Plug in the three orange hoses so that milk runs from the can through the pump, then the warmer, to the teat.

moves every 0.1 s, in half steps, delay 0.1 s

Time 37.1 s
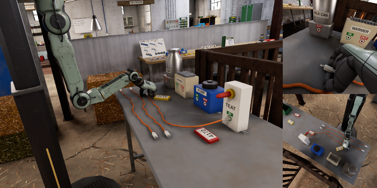C520 R503621568491591539597500523020t523527629i527580631m508553582r487550574e406588493

Rt499504500i497500500m499500506r500498505
Rt500504500i498499500m500499505r500499504
Rt500504500
Rr500500501
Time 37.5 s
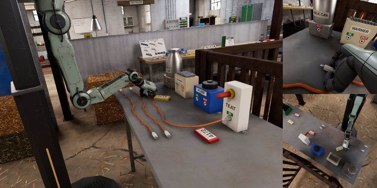C520 R503621568491591539597500523015t522532629i524579631m508552589r487549579e406588493

R500502500m500500501
R500504500
R500506500
R500506500
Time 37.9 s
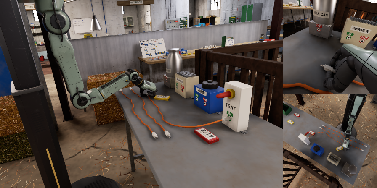C520 R503621568491591540597500523013t522533629i523579631m508552590r487549579e406588493

hold
hold
Rt500503500i500496500
Rt500504500i500495500
Ri501495500
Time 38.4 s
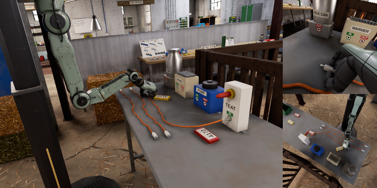C520 R503621568491591540597500523011t523535628i523577631m508552590r487549579e406588493

Ri501495500
Rt499502500i500495500
Rt499502500i500495500
Rt500502499i501496498m500500499
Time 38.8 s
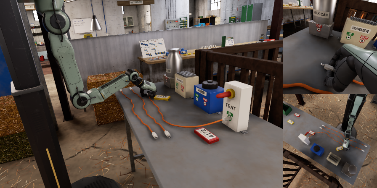C520 R503621568491591540597500523006t523537628i524572631m508552590r487549579e406588493

Rt501512494i503488493m500500497r500500497
Rt502522489i504480487m500499496r500500496
Rt502524488i504479486m500500496
Rt503524488i504477486m500500496r500500497
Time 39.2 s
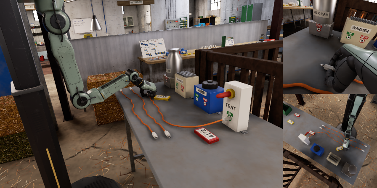C520 R503622568491591540597500523002t523539627i526569630m508552586r487549576e406588493

Rm500500496r500500497
Rm500500496r500500497
Rm500500496r500501497
Rt504524487m500500496r500501497
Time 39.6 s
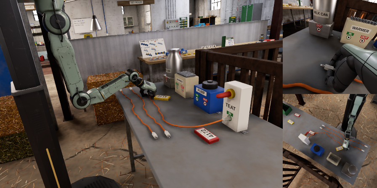C520 R503621568491591540597500523002t522540627i524569630m508552581r487549573e406588493

hold
Rm500501497r500501497
hold
hold
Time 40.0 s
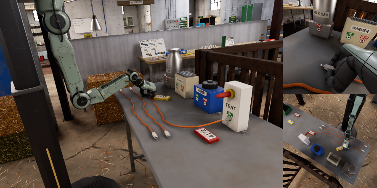C520 R503621568491591540597500523002t522540627i524569630m508553577r487550569e406588493

R501494498t503521489i504479487m500501499r500501499
R504482498503500499500t503519491i504481489
R507466497509506501500t503517492i503483490
R506456494516514501500t503513495i502487493m500501498r499501498
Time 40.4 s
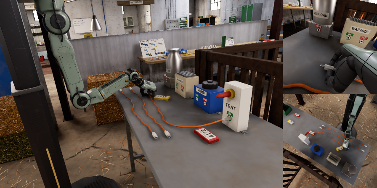C520 R503619568491591541598500522003t522540628i525569630m508554576r487551568e406588493

R507456493521522501500t502508497i501491495
R507462493522528502500t502506498i499493497
R510468492521530501500t502508497i500492496
R514472490520530498500t502510496i501491496m500500501r500500501
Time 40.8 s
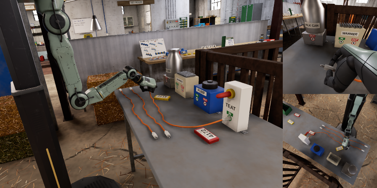C520 R505609567499583555600499504005t522538628i524570631m508555574r486552566e402589491

R519476486519532500500t502509496i502492496
R521478482516534501500t502507497i501493497
R526482481512534500500t502508497i501493496
R527488479509534501500
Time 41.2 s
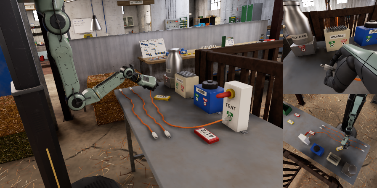C520 R510604564514575564598500479005t523538628i524570631m508555575r486552567e400589490

R531492477506536502500m500499501
R534496477504538500500t502510496i502491496
R533500478503538502500t502511495i502490495
R531502477500536504500t502513494i502488494
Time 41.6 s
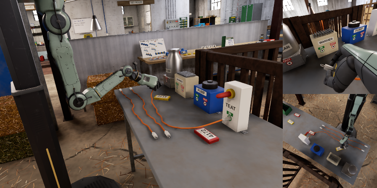C520 R518602559531572562588503453004t523539628i525570631m508554576r486552567e403589492

R531504477497536505500t502514494i502487493
R532506480496536507500t502516493i503486492
R532506480495536508500
R530508479492536509500t503515493
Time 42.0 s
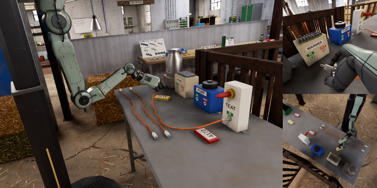C520 R525603553543575550572506430003t522539628i525569631m508554576r486552567e411588497

R529508481491534511500
R528506482490534512500
R528506482486532515500
R528506482485530516500
